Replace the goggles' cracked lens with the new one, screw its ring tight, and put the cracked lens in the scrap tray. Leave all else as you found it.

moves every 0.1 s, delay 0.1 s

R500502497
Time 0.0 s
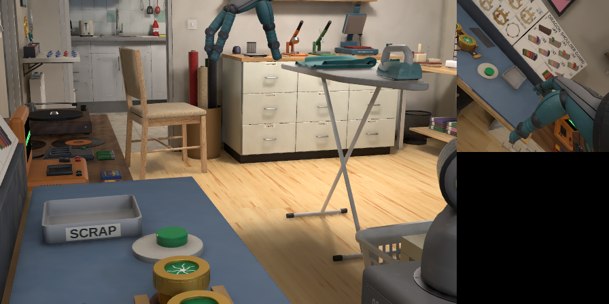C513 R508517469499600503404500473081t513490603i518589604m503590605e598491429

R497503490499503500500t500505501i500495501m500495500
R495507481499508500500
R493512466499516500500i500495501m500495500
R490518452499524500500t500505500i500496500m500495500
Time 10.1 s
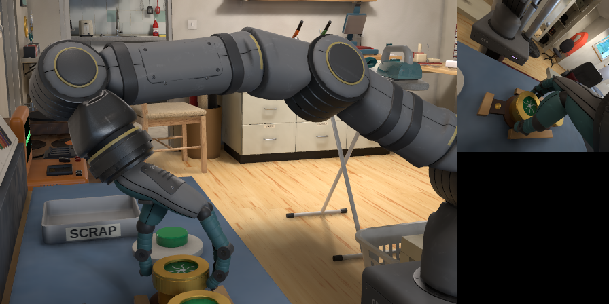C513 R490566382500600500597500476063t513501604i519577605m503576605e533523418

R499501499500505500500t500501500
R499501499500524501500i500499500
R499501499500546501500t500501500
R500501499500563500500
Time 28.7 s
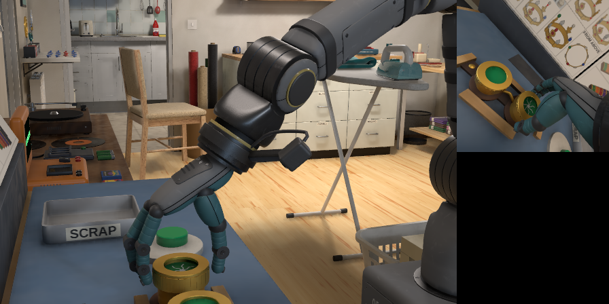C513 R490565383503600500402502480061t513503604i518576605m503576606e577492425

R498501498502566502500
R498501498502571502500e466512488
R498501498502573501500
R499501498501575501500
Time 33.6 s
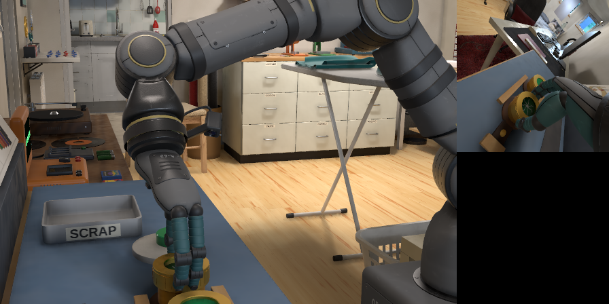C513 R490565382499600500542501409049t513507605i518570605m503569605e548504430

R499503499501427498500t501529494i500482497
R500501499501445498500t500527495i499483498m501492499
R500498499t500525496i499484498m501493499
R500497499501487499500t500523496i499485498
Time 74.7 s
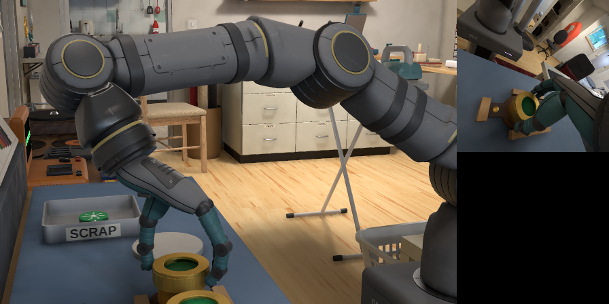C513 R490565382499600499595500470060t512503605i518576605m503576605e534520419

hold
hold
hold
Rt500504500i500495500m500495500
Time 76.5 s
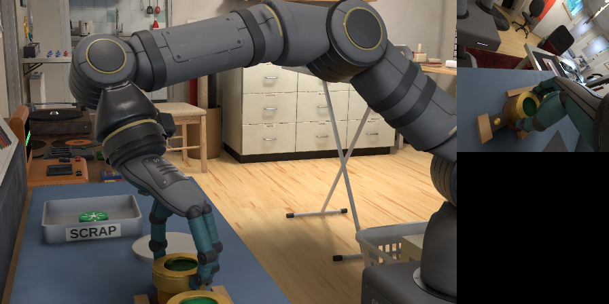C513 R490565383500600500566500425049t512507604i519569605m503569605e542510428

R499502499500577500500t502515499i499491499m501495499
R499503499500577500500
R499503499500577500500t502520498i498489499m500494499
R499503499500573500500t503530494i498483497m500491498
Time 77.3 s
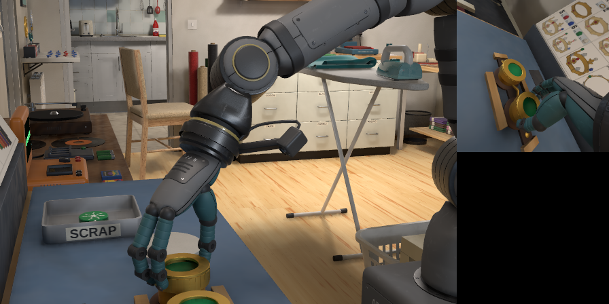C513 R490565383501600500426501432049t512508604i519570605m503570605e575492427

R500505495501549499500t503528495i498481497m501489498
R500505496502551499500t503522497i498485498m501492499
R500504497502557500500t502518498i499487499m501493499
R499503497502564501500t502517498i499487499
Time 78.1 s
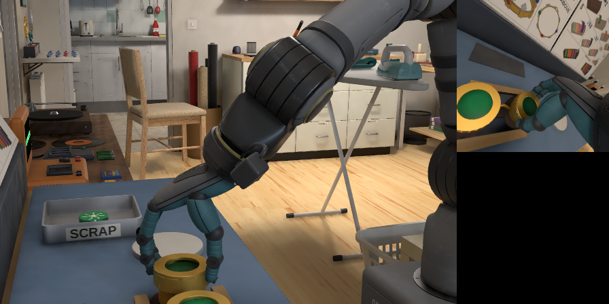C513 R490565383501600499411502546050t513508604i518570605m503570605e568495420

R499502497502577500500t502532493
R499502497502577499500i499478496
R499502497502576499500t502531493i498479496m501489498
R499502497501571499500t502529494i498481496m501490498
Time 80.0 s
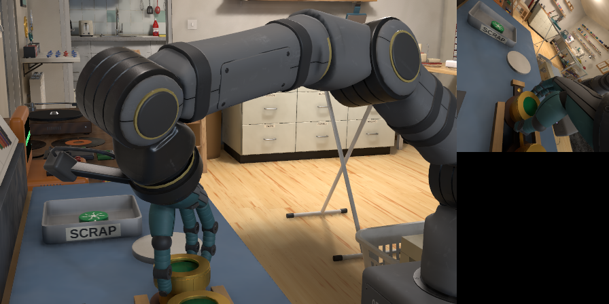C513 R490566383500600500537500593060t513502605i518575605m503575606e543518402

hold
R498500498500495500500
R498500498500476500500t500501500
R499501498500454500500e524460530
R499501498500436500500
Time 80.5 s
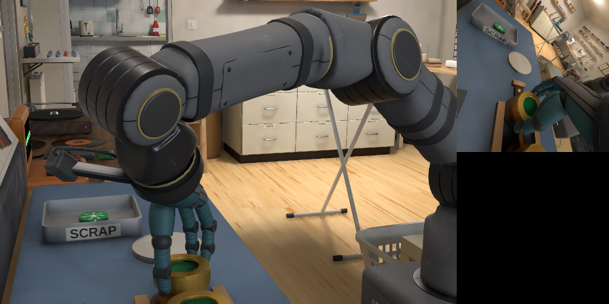C513 R490566383500600500532500595061t513502604i518576605m503576606e544517402

R500500498500428500500
R500500497500425500500
R500500497501424500500
R500501498501424500500
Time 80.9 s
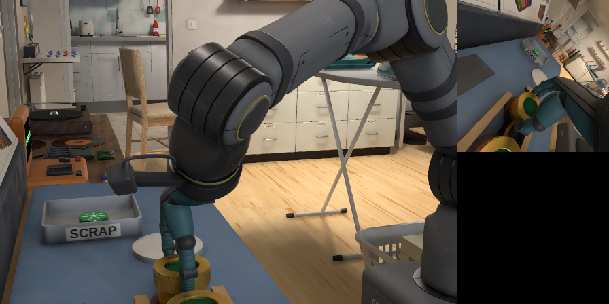C513 R490566383500600499463501593060t513503604i517576605m503576606e554504410

R500502498501424500500
R500503498500426499500
R501505496500429498500
R500504495498437499500
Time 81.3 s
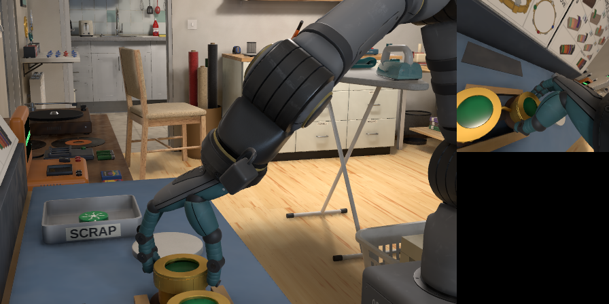C513 R490566383501600500407501537060t513503604i517576605m503576606e569494421

R498502495497445500500
R496500496497450501500
R495500498498452501500
R495500498499451501500
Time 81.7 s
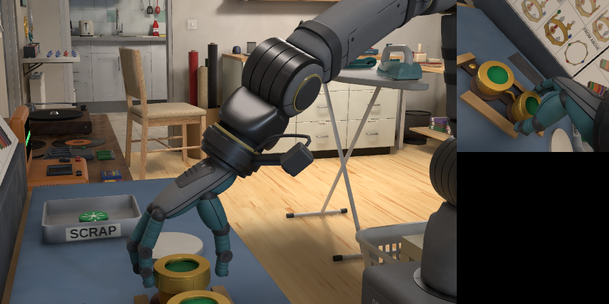C513 R491566382503600501404503472061t513503604i517576605m503576606e577492425

R496500499499451502500
R497500497498444501500
R498500497499436501500
R498500496499428500500
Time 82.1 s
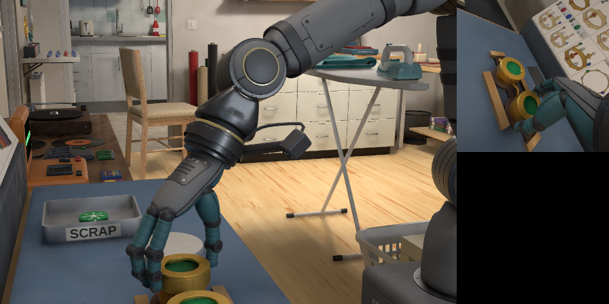C513 R490566383501600501431502427060t513503604i517576605m503576606e574492427

R498500497499425500500
R499501498499423499500
R499501500499423499500
R500502500500423498500
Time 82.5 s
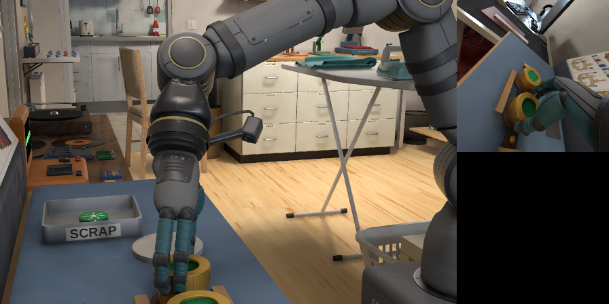C513 R490565382499600501501501400060t513503604i517576605m503576606e558498431

R499503500500424498500
R499503501501424499500
R499503501501426499500
R500503501502443499500
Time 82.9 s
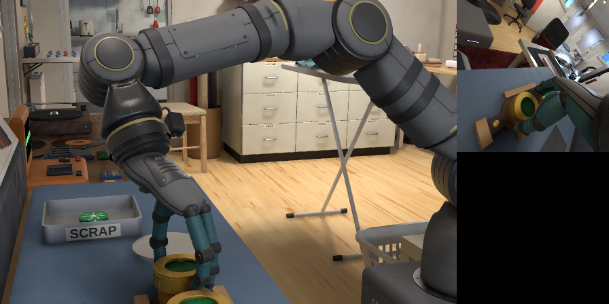C513 R490565382499600499574500432060t513503604i517576605m503576606e540512427

R500503500502465499500
R500503500502484499500
R500502499
hold
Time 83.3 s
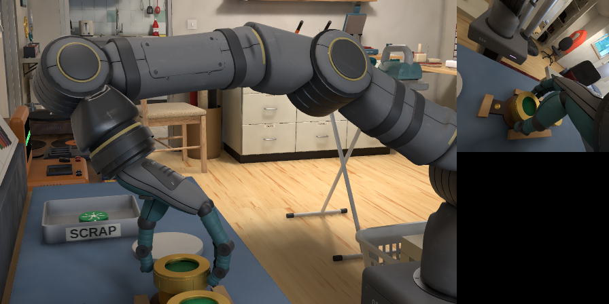C513 R490565383500600499597500475060t513503604i517576605m503576606e533522418

hold
Rt500502500i500498500m500499500
Rt500505500i500495500m500495500
Rt500505500
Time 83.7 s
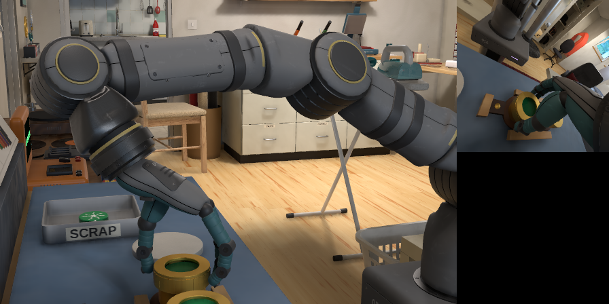C513 R490565383500600500597500477059t513504604i517575605m503575606e533522418

Rt500505500i500495500m500495500
Rt500499500i500495500m500495500
Rt500511500i500493500m500496499
Rt502527496i500484498m501492498
Rt503541489i500476495m501488497
R499501499500501500500t504540489i499475495
R499502499500518500500t504540488i499473494m500486497
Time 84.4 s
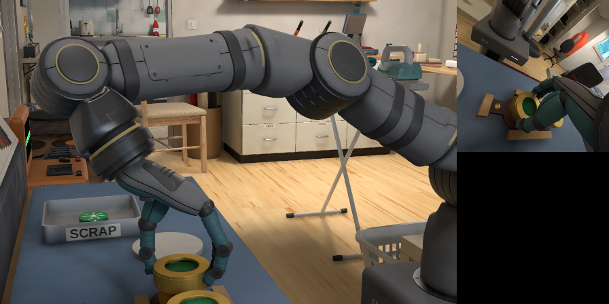C513 R490565383500600500597500477049t512508604i518570605m503569605e533522418

R499502499500540500500t504538490i499475495
R499502499500560500500t503534492i499478496m500488498
R500502499500570500500t503528494i499482497m501490498
R500502499500575500500t502522497i499486499m501493499
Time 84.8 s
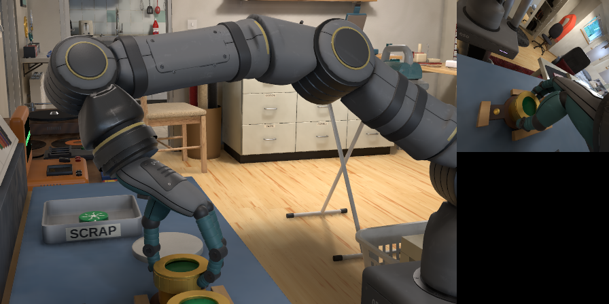C513 R490565383500600500586500449049t512508605i518570605m503569605e536517424

R500502499500576500500t502516498i499489499m500494499
R500502499500577500500t502514498i499491499m500495499
R500502499500577500500
R499503499500577500500t502522497i499488499m500494499
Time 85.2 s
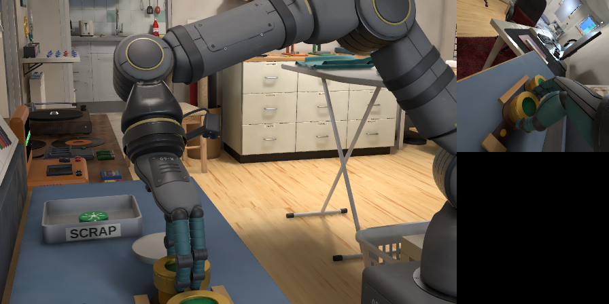C513 R490565383500600501524501403050t512507604i518570605m503569605e552501431

R499503499500577500500t503531494i499482497m500491498
R499503498500571500500t504535493i500479497m501489498
R499503497500564500500
R499504495500559498500t504532493i500480497
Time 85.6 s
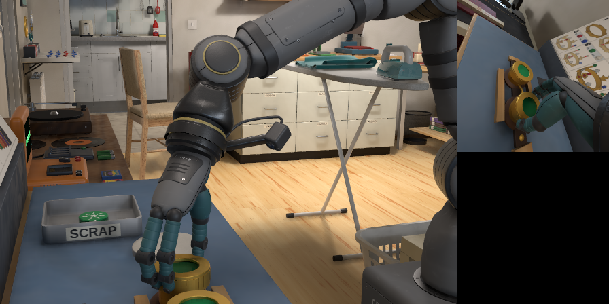C513 R490566383501600500447501415049t512508604i517570605m503569605e570493428

R499504495500554499500t504530494m500490498
R500505494500552499500t504528494i499482497
R501505495501549500500t504526496i499483498m500491499
R500505495501554500500t503524496i499484498m500492499
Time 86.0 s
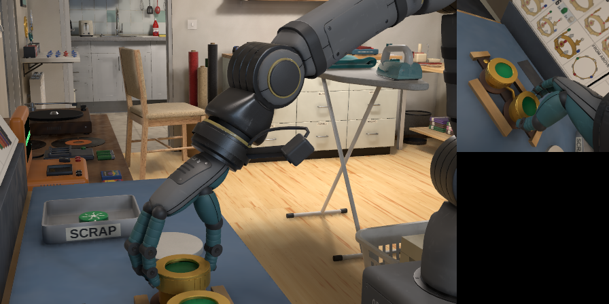C513 R490566383501600500409501458049t513508604i518570605m503569605e577492426

R500503496501560501500t503523497i499485498
R499503497502566501500t503522497
R499502497502571501500t503521497
R499502497502574501500
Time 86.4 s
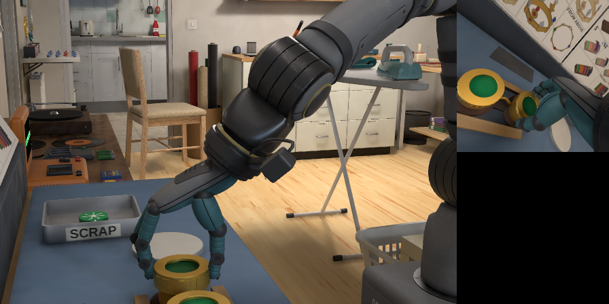C513 R490566383501600499402502517049t513508605i518571605m503570605e573493423

R499502497501576501500t502524496i499483498e454522480
R498502497501577501500t502527495i499482497m501491498
R498502497501577500500
R498502497501576500500
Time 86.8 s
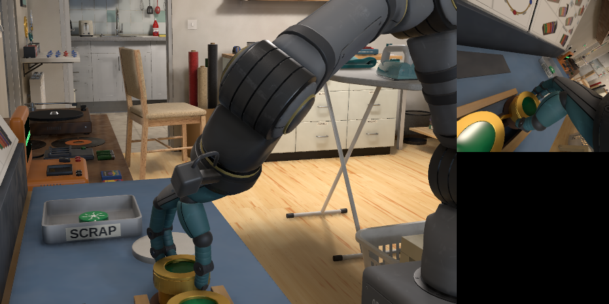C513 R490566383500600499443501582049t513508605i517570605m503569605e558500414

R499502497501576500500i500482498
R499502497502564500500i500483498
R499502497501543499500
hold
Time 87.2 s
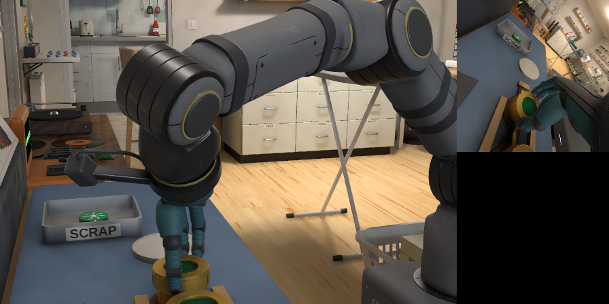C513 R490566383499600499519501598049t513508605i517570605m503569605e546513404

hold
hold
hold
R498502498501500500500
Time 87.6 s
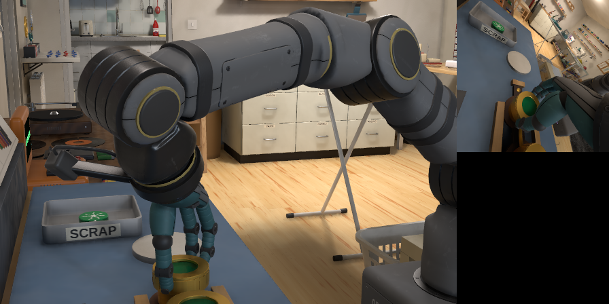C513 R490566383500600500537500593049t514508605i518570605m503569605e543517402

Rt501526496
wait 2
Rt500514499i500491500m500496500
Rt500501500i500501500m500500501
Rt500499500m500501500
Rt500499500i500502500m500502500
Rt500499500i500502500m500502499
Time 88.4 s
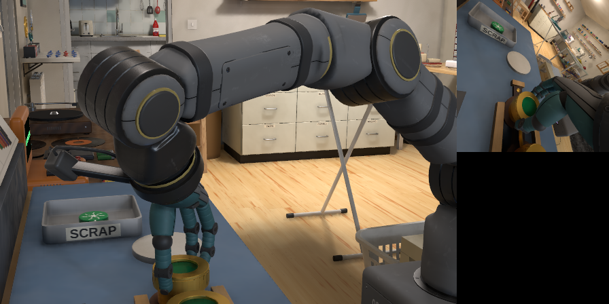C513 R490566383500600501537500593053t513506605i518571605m503570606e543517402

Rt500498500i500503500m500503500
Rt500496500i500504500m500505500
Rt500497500i500502500
Rt500499500i500501500
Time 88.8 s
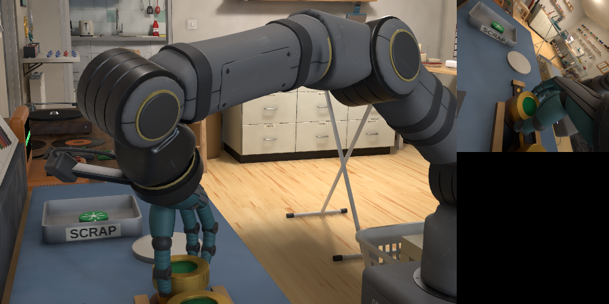C513 R490566383500600501537499593060t513503605i518575605m503574605e543518402

Rm501501500
R498501497500488500500t500501500
R498501498500467500500
R499500498500446500500e529456533
R499500498500432499500
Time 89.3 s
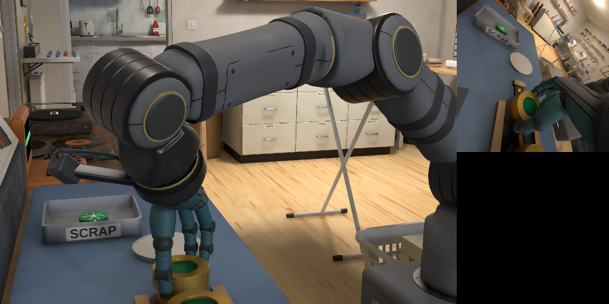C513 R490566383500600500527500596061t513502605i518575605m504576605e544516403

R500500498500426500500
R500500497500424500500
R500501497501424500500
R500501498501424500500
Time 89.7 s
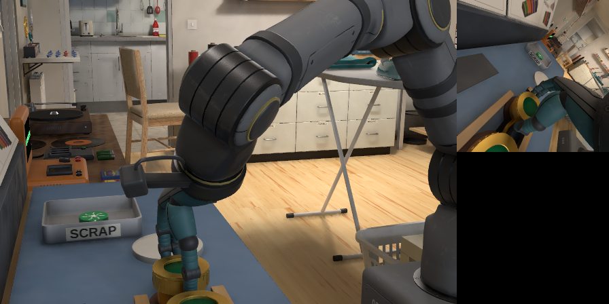C513 R490566383500600499455501589060t513502605i518575605m504576605e555503412

R500503498501425499500
R501504497500427499500
R501505496500431498500
R499503495498440499500
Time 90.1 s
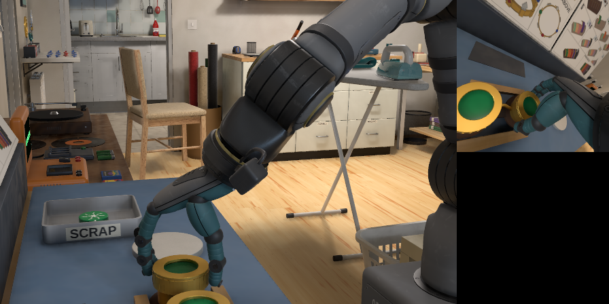C513 R490566383502600501404501529060t513502605i518575605m504576605e570494422

R497501496497448500500
R496500496497452501500
R496500497498452501500m500499500
R496500498499451502500
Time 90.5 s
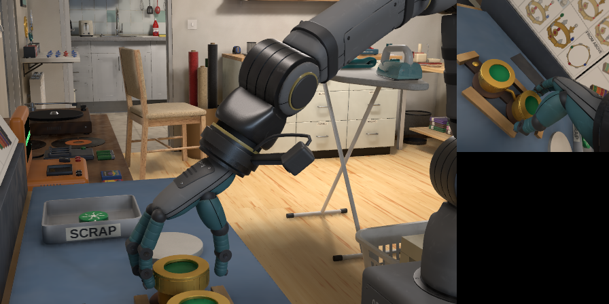C513 R491566383503600501406503467061t513502605i518576605m504576606e577492426

R496500498499448502500
R498500497499441500500
R498500496499432500500
R498500496499427500500
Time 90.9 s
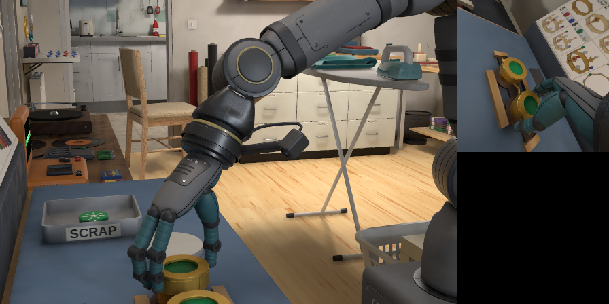C513 R490566383501600502436502423061t513503605i518576605m504576606e573493428

R499500497498424499500
R499501499499423499500
R499502500499423499500
R499503501500424499500
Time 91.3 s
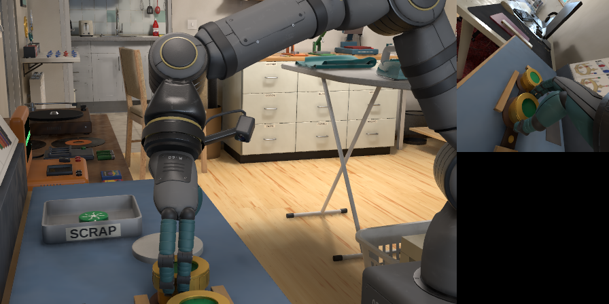C513 R490565382499600501509501400060t513503605i518576605m504576606e556499431

R499503501501424499500
R500503501501424499500
R500503500502431499500
R500503500502451499500
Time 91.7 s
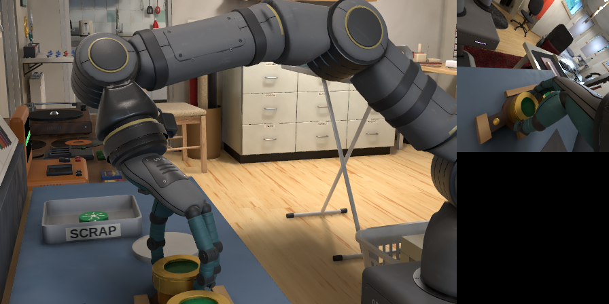C513 R490565382499600499579500438060t513503605i518576605m504576606e538514426

hold
R500503500502489499500
R500502499
hold
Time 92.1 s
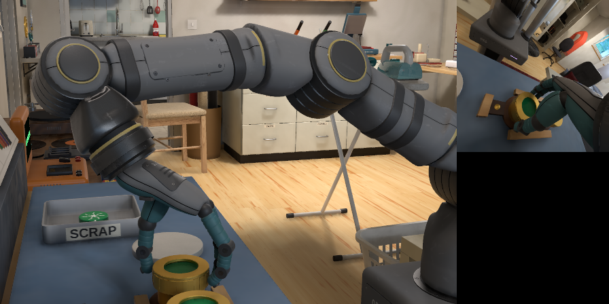C513 R490565383500600500597500476060t513503605i518576605m504576606e533522418

hold
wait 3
R499502498
R498502498
hold
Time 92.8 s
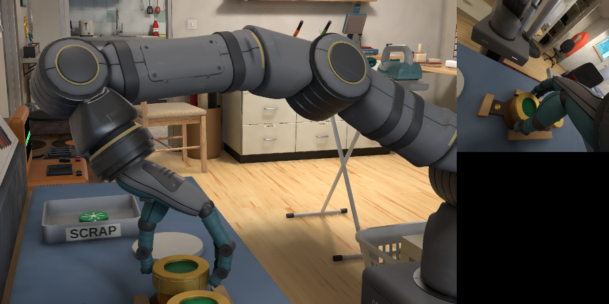C513 R490565383500600501597500477060t513503605i518576605m504576606e533523418

hold
hold
Ri500499500m500499500
Rt500506500i500495500m500495500
Rt500510500
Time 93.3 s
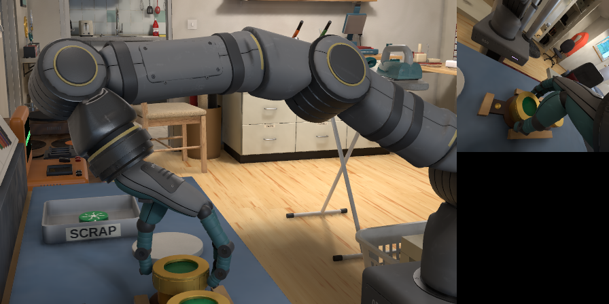C513 R490566383500600501597500477060t513503605i518575605m504575606e533523417

Rt499504500i500495500m500495500
Rt499499500i501500500m500495500
Rt500502500i500498500m500499500
Rt501519498i500488499m500495499
Rt502534493i499479497m500490498
Rt503540489i499474495m500487497
R500501499500516500500m500487497
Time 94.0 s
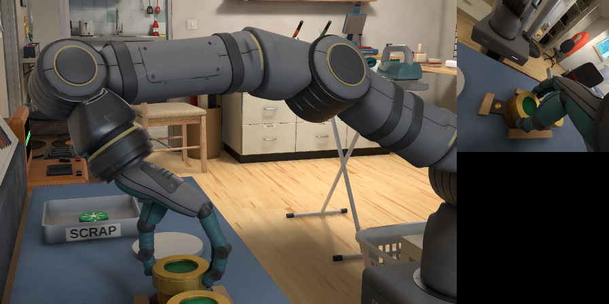C513 R490566383500600501597500477049t513508605i518571605m503570605e533523417

R500502499500538500500t503540488i499473494m500485496
R500502499500558501500t503538489i499474495
R500502499500570500500t503535491i499476496m501487498
R500502499500575500500t502530493i500480497m501489498
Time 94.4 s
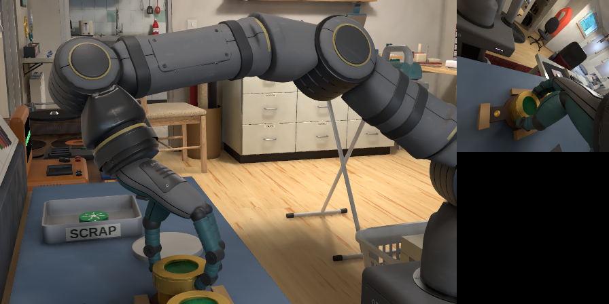C513 R490566383500600501582501443049t513509605i518571605m503569605e536517423

R500502499499576500500t502525495i500483498m501491499
R500502499499577500500t501521497i499486499m500493499
R500502499500577500500t502518498i499489499m500494499
R499503499500577500500t502518498i499490499m500495499
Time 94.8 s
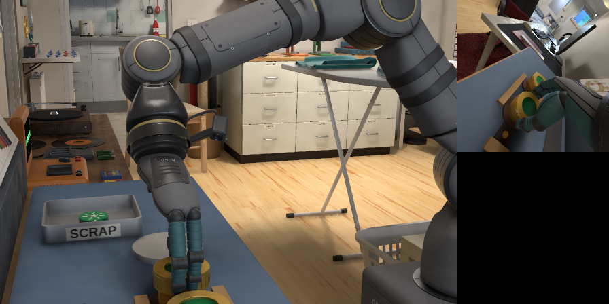C513 R490566382500600500515500401050t512507605i518570605m503569605e551502432

R499503499500576500500t503521497i499489499m500494499
R499503499500571500500t503528495i499484498m500492498
R499504497500563499500t504537491i499478496m501488498
R499504496499558498500t504538490i500476495m501488497
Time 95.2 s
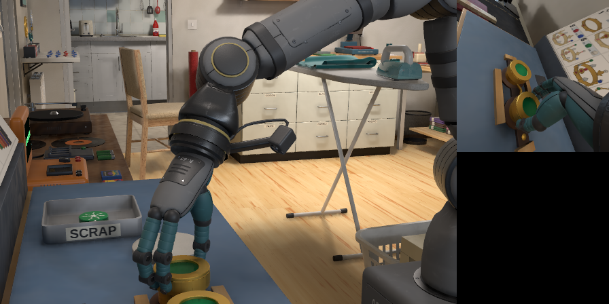C513 R490566383500600500440500420049t512508604i517570605m503569605e570493429

R499505495500553498500t504537490
R500505494500550499500t504535491i499477496
R500505494502548499500t504533492i499478496
R500505495502551499500t504528494i499481497m500490498
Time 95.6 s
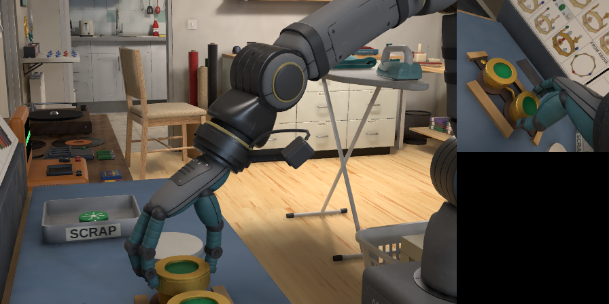C513 R490566383501600499407501462049t512509604i518570605m504570605e577492426

R499504497502559500500t504525496i499483498m500491499
R499503497502566501500t504521497i499486499m500492499
R499503497502572502500t503520497i499486499
R498502497502575501500m501493499e459515484
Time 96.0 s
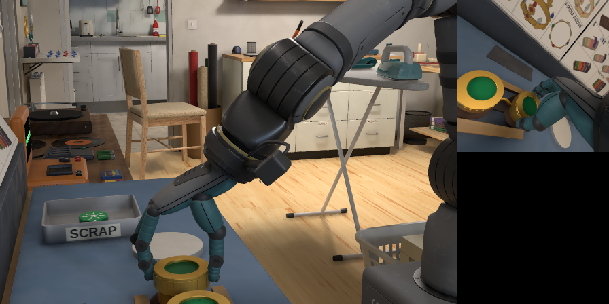C513 R490566383502600499403502523049t513508605i518571605m503570605e573493423

R498503498502576501500t502523496i499484498m501492498
R498503498502571500500t503528494i499481497m501490498
R499503498502557500500t503531493i499480497m500489498
R499502497501543500500
